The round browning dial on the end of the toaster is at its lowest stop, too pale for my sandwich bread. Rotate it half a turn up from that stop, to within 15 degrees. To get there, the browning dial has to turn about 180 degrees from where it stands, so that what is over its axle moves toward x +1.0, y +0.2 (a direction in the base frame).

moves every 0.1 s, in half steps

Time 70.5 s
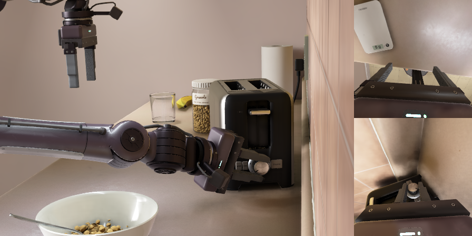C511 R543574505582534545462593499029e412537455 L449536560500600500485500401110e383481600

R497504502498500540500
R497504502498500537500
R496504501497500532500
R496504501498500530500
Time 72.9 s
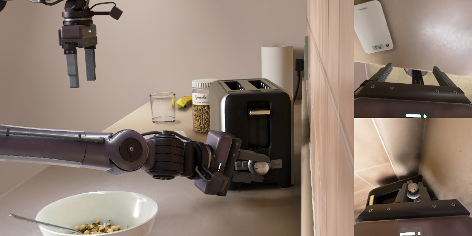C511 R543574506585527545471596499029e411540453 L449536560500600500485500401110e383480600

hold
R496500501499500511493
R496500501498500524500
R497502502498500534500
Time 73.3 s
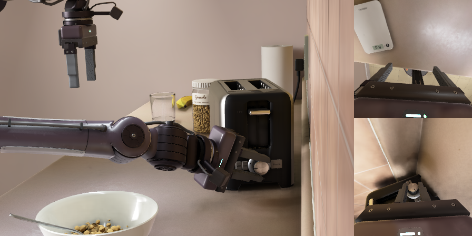C511 R543574506581537545459591499029e412538455 L449536560500600500485500401110e383480600

R496504501498500537500
R496504501498500537500
R496504501498500534500
R496504501498500530500
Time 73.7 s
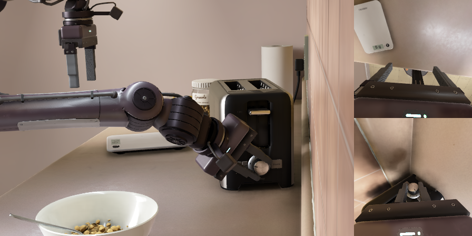C511 R542574506570556545438579498029e416534466 L449536560500600500485500401110e383480600

R496504501498500524500
R496504501499500518500
R496504501497500512510
hold
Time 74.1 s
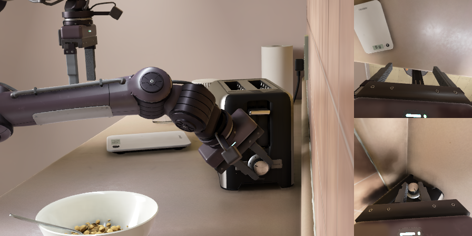C511 R542574506560566545427568497029e419536479 L449536560500600500485500401110e383480600

R496502501498500501500
hold
hold
hold
hold
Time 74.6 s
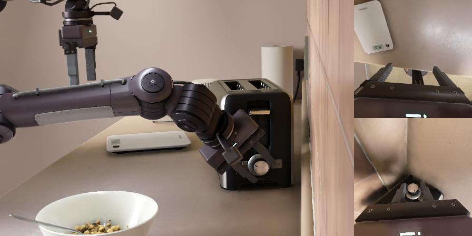C511 R542575506560567545427568497039e420537480 L449536560500600500485500401110e383481600

R494500499500500493500
R494500499501500484500
R496498498502500476500
R497496500502500466500
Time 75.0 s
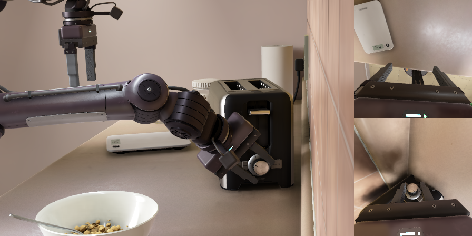C511 R543575506567560545434575497039e417535469 L449536560500600500485500401110e383480601

R498496501503500458500
R498494501502500453500
R497494502501500456500e483530455
R497494502502500463485
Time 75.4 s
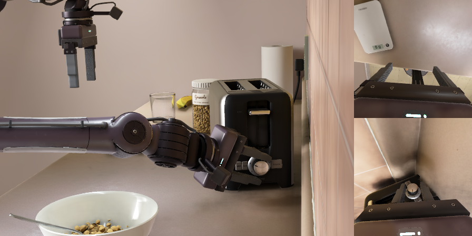C511 R543574505581538545459591498039e412540454 L449536560500600500485500401110e383481600

R497496502501500479500
R498498501
hold
hold
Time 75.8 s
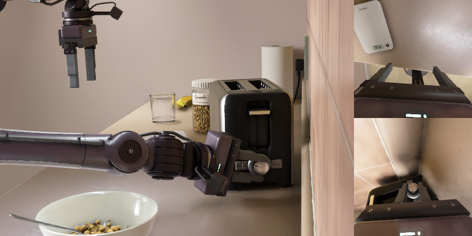C511 R543574506585526545471596499029e411542452 L449536560500600500485500401110e383481600

hold
R498500501500500503493
R498500501500500513500
R498502501498500524504
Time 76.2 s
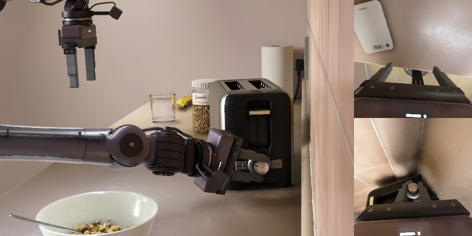C511 R543574506583532545465594499029e411541453 L449536560500600500485500401110e383481600

R497502502497500532500
R497504502498500537500
R497504502498500537500
R497504502497500535500
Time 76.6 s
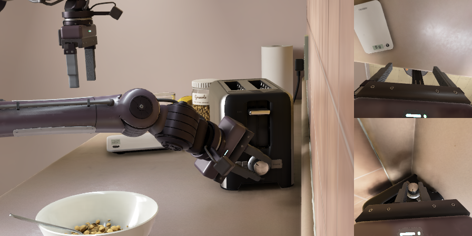C511 R542574506571553545441581498029e414536462 L449536560500600500485500401110e383481600

R496504501498500530500
R496506501498500524500
R497506500499500518500
R497504502498500514510
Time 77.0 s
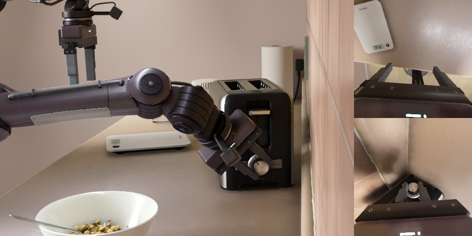C511 R542574506561565545428569498029e419536477 L449536560500600500485500401110e383481600

hold
hold
R496502501
hold
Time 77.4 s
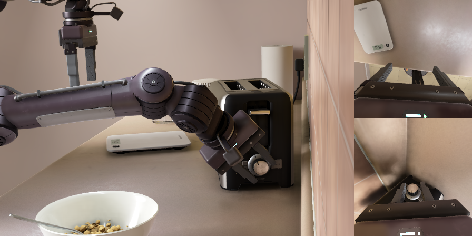C511 R543575506560566545427568497039e420538482 L449536560500600500485500401110e383481600

hold
hold
hold
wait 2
R494502499500502493500
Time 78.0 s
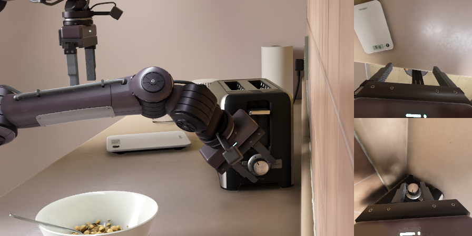C511 R543575506560566545427568497039e420537481 L449536560500600500485500401110e383481600

R493500500501502484500
R493494498500502474500
R496494498502500466500
R498494501501498459500
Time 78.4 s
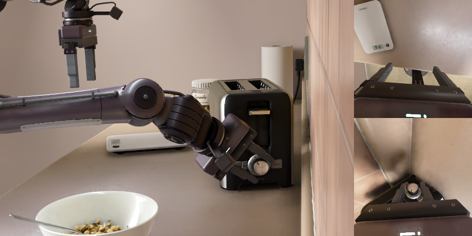C511 R542574505570557544438578498039e415536464 L449536560500600500485500401110e383481600

R498496504502500453500
R498494504501500456500
R498496501500500464485
R498496501501500479500
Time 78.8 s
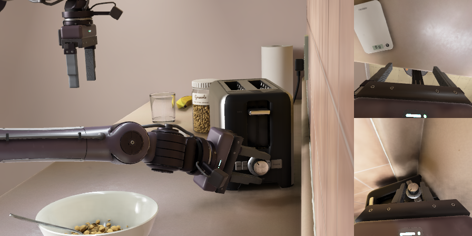C511 R543574505585529544468595499039e411544452 L449536560500600500485500401110e383481600

R497498502
hold
hold
hold
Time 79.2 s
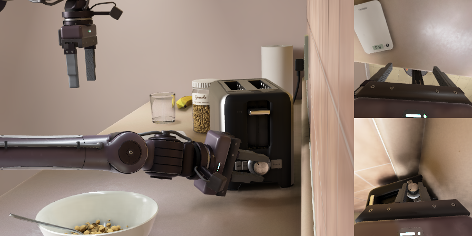C511 R543574505586526544471596499029e411545451 L449536560500600500485500401110e383481600

R497498502500500503500
R497498502499500511492
R497500502500500523500
R497500502499500531500
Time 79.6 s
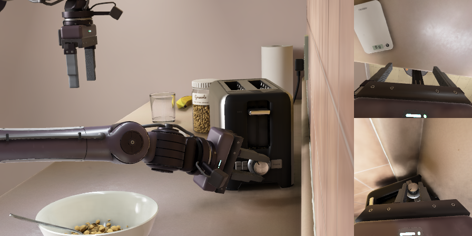C511 R542574505583534544462593499029e411543453 L449536560500600500485500401110e383481600

R497502502498500537500
R497502502498500537500
R496502501498500534500
R496504501499500528500
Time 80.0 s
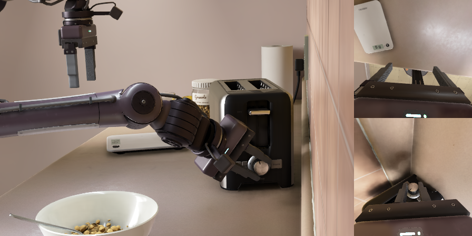C511 R542574505572554544441581498029e416537465 L449536560500600500485500401110e383481600

R496504501498500524500
R496504501499500518500e521510583
R496502501499502511510
R497502502499502506500
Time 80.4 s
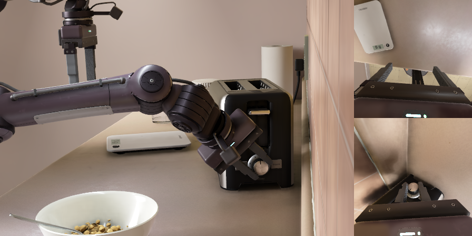C511 R542574505561566544428569498029e420536479 L449536560500600500485500401110e384480601

hold
hold
R496500501
hold
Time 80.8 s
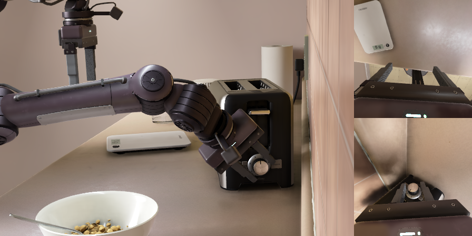C511 R542575506561566544427568498039e420537482 L449536560500600500485500401110e384480601

R493498498499500498500
R494504499500500493500
R494502499500500487500
R494498499502500476500
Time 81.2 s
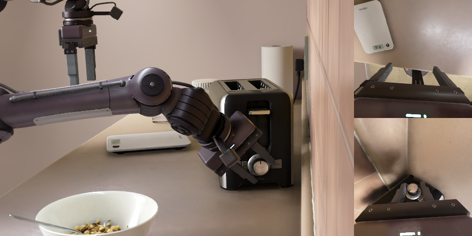C511 R542575506564563544430572498039e419536475 L449536560500600500485500401110e384480601

R496494501500500464500e478528406
R497494500500500457500
R498494501502500453500
R498494504501498456500
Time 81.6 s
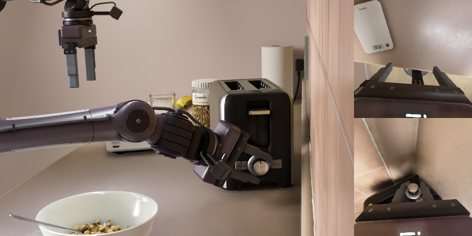C511 R543574505580541544455590499039e413544455 L449536560500600500485500401110e383481600

R498496504500498464485
R497498502501500479500
hold
hold
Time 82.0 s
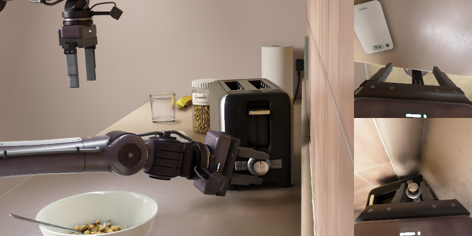C511 R542574506586526545472596499039e410549450 L449536560500600500485500401110e383481600

R498498501
hold
R498498501500500503500
R498498501500500513500
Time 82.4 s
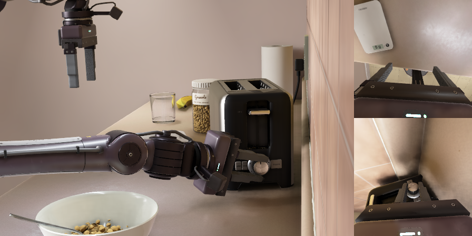C511 R542574506585527545470596499029e411549450 L449536560500600500485500401110e383481600

R498500501500500523492
R498500501499500531500
R498502501498500537500
R498502501498500537500
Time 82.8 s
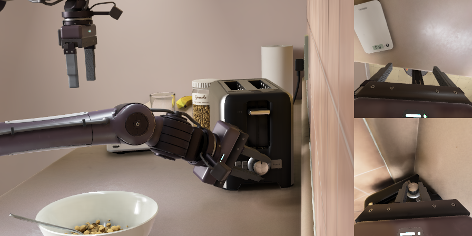C511 R542574506578543545453588499029e414542458 L449536560500600500485500401110e383481600

R497504500498502534500
R497504500498502530500
R497506500498502524500e525494602
R497506500499502518500e519506594
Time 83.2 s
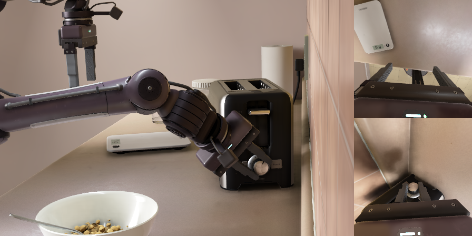C511 R542574506564562545431573498029e419538475 L449536560500600500485500401110e384481600

R496504501498502514510
R496502501
hold
hold
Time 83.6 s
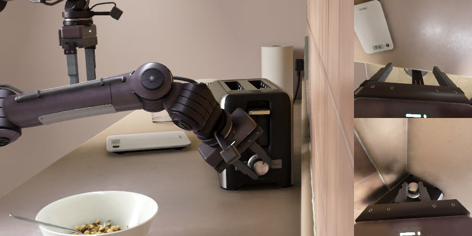C511 R542574505561566544427568498033e421539484 L449536560500600500485500401110e384481600

hold
hold
R494500502
R494506499501500494500e499502476
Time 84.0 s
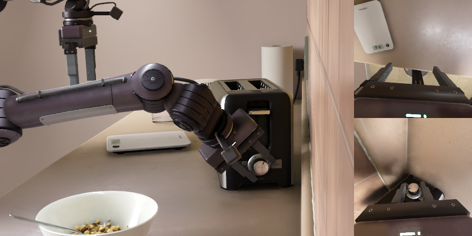C511 R543574506561566544427568498039e421539485 L449536560500600500485500401110e384480601

R494506499502500486500e491500436
R494496499500500474500
R494492499499500466500
R496490501500500457500
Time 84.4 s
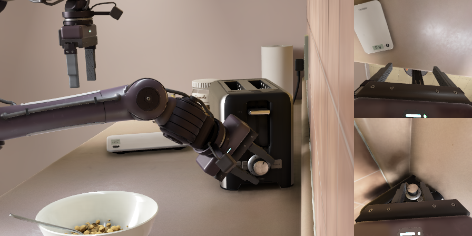C511 R543575505572554544440580498039e417541464 L449536560500600500485500401110e384481600

R496494505502498453500
R496494505501498456500
R498496504502500463485
R498496504501500479500
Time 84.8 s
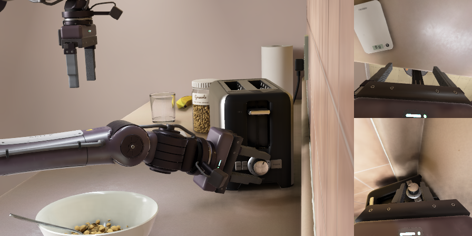C511 R543574505585529544468595499039e411551451 L449536560500600500485500401110e384481600

R497498502
hold
hold
hold
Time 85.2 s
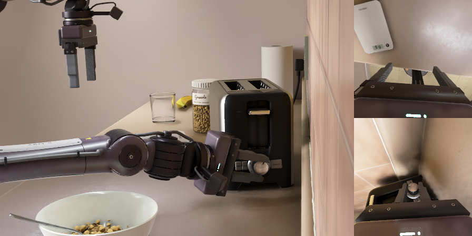C511 R543574505586526544471596499029e410552450 L449536560500600500485500401110e384481600

R497498502500500503493
R497498502500500513504
R497498502500500523500
R497500502499500531500
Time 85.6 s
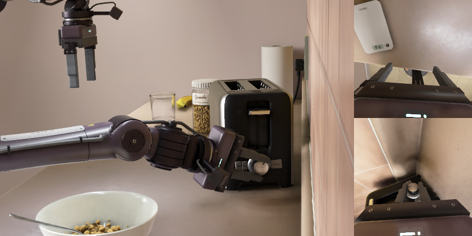C511 R543574505582537544459591499029e412549452 L449536560500600500485500401110e384481600

R497502502498500537500
R497502502498500537500
R497504502498500534500
R496506501499500528500
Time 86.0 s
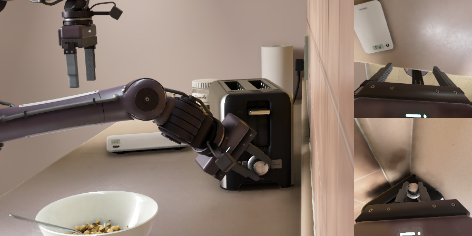C511 R542574505568558545436577498029e417541466 L449536560500600500485500401110e384481600

R496506501498502524500e525490614
R496506501499502518500
R496504501497502512500
R495502504
